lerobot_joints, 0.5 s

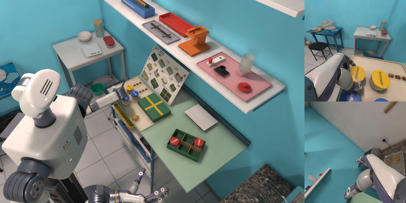R joints 9 16 -14 141 12 -49 98, 500 -82 428, 50 86 3, 86 -50 8, 96, tips 15 -12 123, 21 106 124, 4 106 125, -13 107 122, -28 104 102. L joints -30 12 53 108 -20 -90 133, 75 690 63, 15 59 -79, 97 -24 0, 34, tips 15 -12 125, 15 -79 125, 6 -43 67, -9 -40 59, -21 -40 54. Torso joints 889. Camera 562 -422 1248, -14 66 -74, 98 22 1
{"right_j1.pos": 8.7, "right_j2.pos": 16.2, "right_j3.pos": -14.2, "right_j4.pos": 141.1, "right_j5.pos": 11.8, "right_j6.pos": -49.0, "right_j7.pos": 98.3, "right_grip.pos": 100, "right_thumb_x.pos": 14.9, "right_thumb_y.pos": -12.0, "right_thumb_z.pos": 123.1, "right_index_x.pos": 21.1, "right_index_y.pos": 105.6, "right_index_z.pos": 124.2, "right_middle_x.pos": 3.9, "right_middle_y.pos": 106.3, "right_middle_z.pos": 125.3, "right_ring_x.pos": -12.5, "right_ring_y.pos": 106.7, "right_ring_z.pos": 121.6, "right_little_x.pos": -28.1, "right_little_y.pos": 104.4, "right_little_z.pos": 102.2, "left_j1.pos": -29.5, "left_j2.pos": 12.1, "left_j3.pos": 53.1, "left_j4.pos": 108.0, "left_j5.pos": -19.7, "left_j6.pos": -89.7, "left_j7.pos": 132.5, "left_grip.pos": 36, "left_thumb_x.pos": 14.8, "left_thumb_y.pos": -11.7, "left_thumb_z.pos": 124.5, "left_index_x.pos": 14.5, "left_index_y.pos": -78.6, "left_index_z.pos": 125.4, "left_middle_x.pos": 6.1, "left_middle_y.pos": -43.4, "left_middle_z.pos": 66.7, "left_ring_x.pos": -9.4, "left_ring_y.pos": -40.0, "left_ring_z.pos": 58.8, "left_little_x.pos": -21.1, "left_little_y.pos": -39.6, "left_little_z.pos": 53.8, "t1.pos": 888.8}

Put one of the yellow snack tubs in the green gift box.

{"right_j1.pos": 8.7, "right_j2.pos": 16.2, "right_j3.pos": -14.2, "right_j4.pos": 141.0, "right_j5.pos": 11.8, "right_j6.pos": -49.0, "right_j7.pos": 98.3, "right_grip.pos": 100, "right_thumb_x.pos": 14.9, "right_thumb_y.pos": -12.0, "right_thumb_z.pos": 123.1, "right_index_x.pos": 21.1, "right_index_y.pos": 105.6, "right_index_z.pos": 124.2, "right_middle_x.pos": 3.9, "right_middle_y.pos": 106.3, "right_middle_z.pos": 125.3, "right_ring_x.pos": -12.6, "right_ring_y.pos": 106.7, "right_ring_z.pos": 121.6, "right_little_x.pos": -28.1, "right_little_y.pos": 104.3, "right_little_z.pos": 102.2, "left_j1.pos": -30.8, "left_j2.pos": 16.4, "left_j3.pos": 55.5, "left_j4.pos": 120.0, "left_j5.pos": -15.8, "left_j6.pos": -101.5, "left_j7.pos": 125.5, "left_grip.pos": 20, "left_thumb_x.pos": 15.8, "left_thumb_y.pos": -26.0, "left_thumb_z.pos": 123.3, "left_index_x.pos": 15.9, "left_index_y.pos": -64.9, "left_index_z.pos": 123.5, "left_middle_x.pos": 6.1, "left_middle_y.pos": -44.5, "left_middle_z.pos": 62.4, "left_ring_x.pos": -9.9, "left_ring_y.pos": -41.1, "left_ring_z.pos": 56.5, "left_little_x.pos": -21.4, "left_little_y.pos": -41.7, "left_little_z.pos": 51.2, "t1.pos": 889.0}
